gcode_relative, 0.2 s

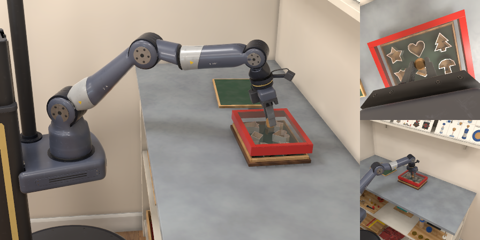R 613 -397 88, 26 -6 -96, -23 -97 0, 27. Base. Camera -252 -1839 856, 33 84 -42, 93 -36 1

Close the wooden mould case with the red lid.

G91 G1 X-0.5 Y-0.4 Z-5.2 A0.0 B0.0 C0.0 S19.2
